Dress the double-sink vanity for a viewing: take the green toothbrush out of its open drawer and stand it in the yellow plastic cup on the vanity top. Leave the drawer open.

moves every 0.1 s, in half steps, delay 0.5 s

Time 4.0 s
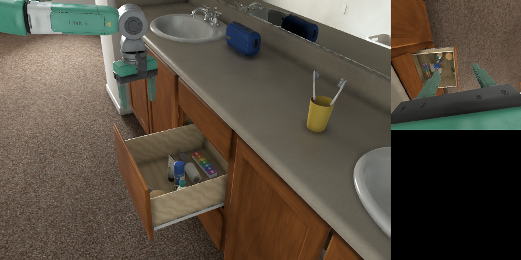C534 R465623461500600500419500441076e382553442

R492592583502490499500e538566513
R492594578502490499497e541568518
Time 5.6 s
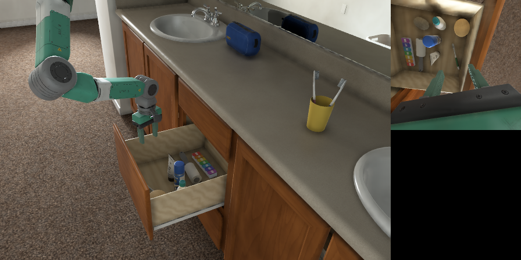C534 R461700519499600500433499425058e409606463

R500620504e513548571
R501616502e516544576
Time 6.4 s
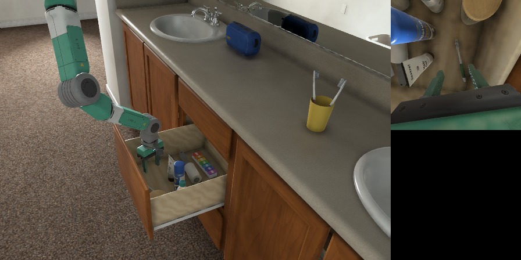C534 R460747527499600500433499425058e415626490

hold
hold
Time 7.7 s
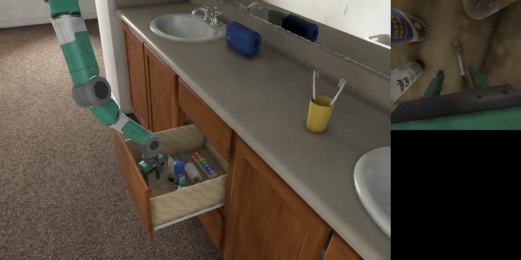C534 R460763526500600500433500425058e418634500

R501540506
R499536505
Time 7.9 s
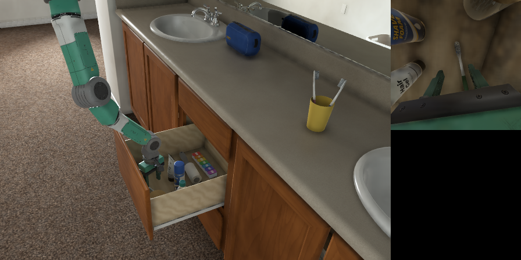C534 R460763526500600500433500426058e418633500

R500528500
R500520500
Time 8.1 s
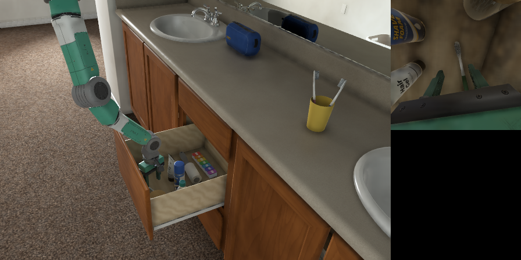C534 R460764526500600500434500425058e418634501

hold
R499508498500500500460
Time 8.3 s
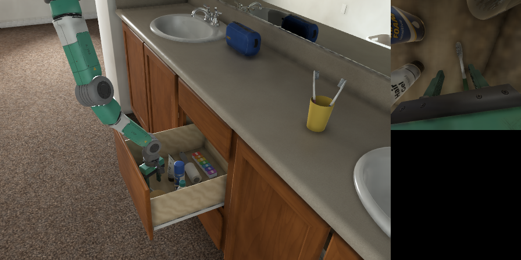C534 R460768527501600500435501424058e420635506

R499508498500500500460
R496508498500500500460
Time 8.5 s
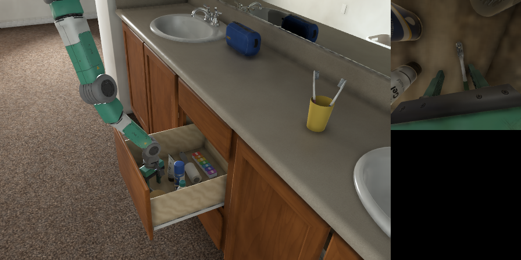C534 R460771527501600500435501424058e422636512

R493508492500500500472
hold
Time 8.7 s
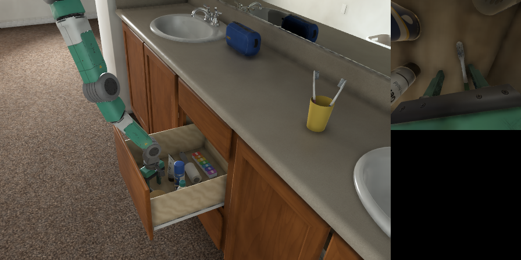C534 R460771527500600500435500424058e423636513

hold
hold
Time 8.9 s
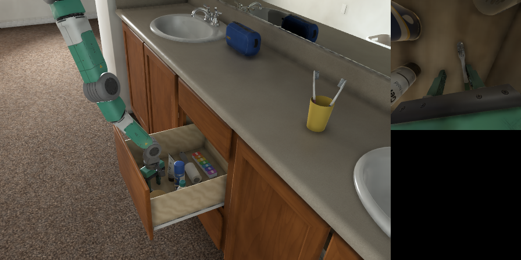C534 R461771528500600500435500424015e423636513

hold
R495490496
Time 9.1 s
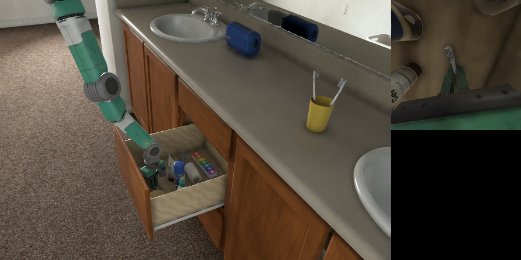C534 R461771528500600500436500424008e423636513

R496470498e474494446
R498442497e462484414
R500420500e463474404
R497400499e463466396
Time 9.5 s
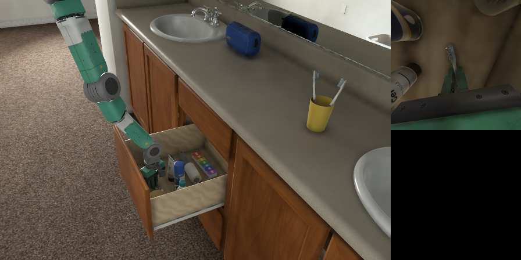C534 R461771528500600500436500424008e423636513

R495386499e469458398
R496380498e476454406
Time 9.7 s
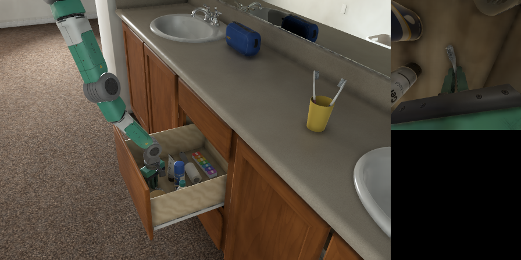C534 R461770527500600500435500424008e420636509

R497376499e480452417
R497374499e483452427
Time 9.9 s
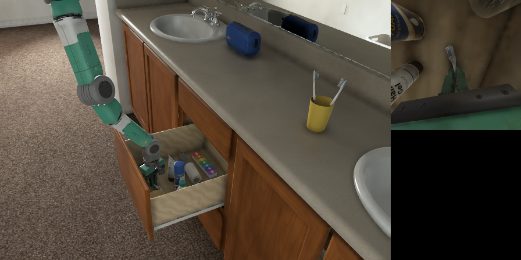C534 R461764527500600500436500424008e417634499

R500372496e484450433
R501376490500498500500e490450439
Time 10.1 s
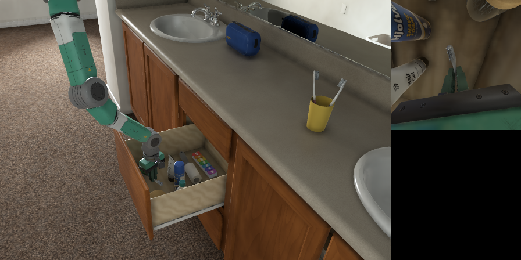C534 R461751527501600500436500424008e414630489

R505376485500496500500e494448441
R509376479500492500500e499444443
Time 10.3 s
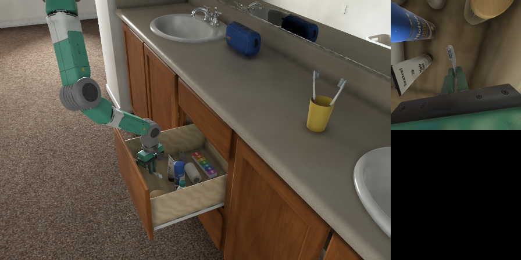C534 R460742527501600500436500424008e412625481

R513376474501488502500e503440445
R516378468501484502500e506434446
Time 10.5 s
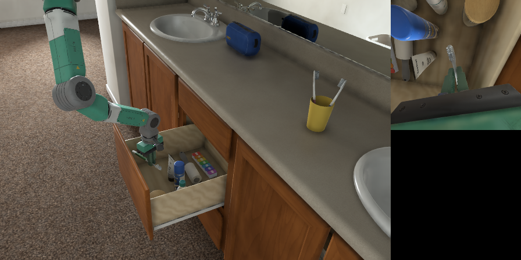C534 R460730527501600500436500424008e410620474

R518380464501484502500e506432450
R518380459498484501500e506428450
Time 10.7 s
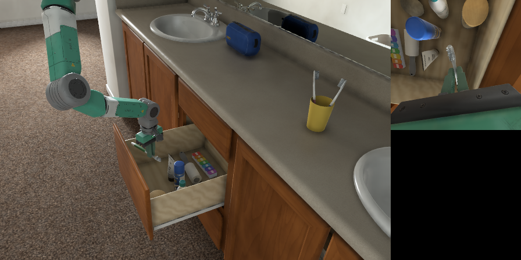C534 R461718526501600500436501423008e409615469

R521384456498484501500e505426456
R523384452498482497500e498424457
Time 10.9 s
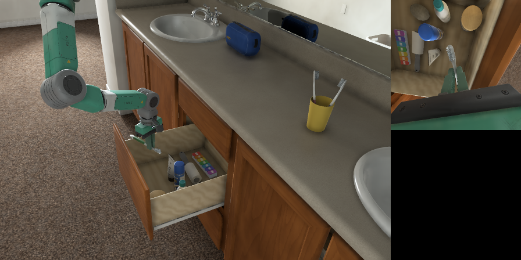C534 R462706524501600500438501421008e409610463

R527386450498482492500e490422459
R529388446494482485500e480422461
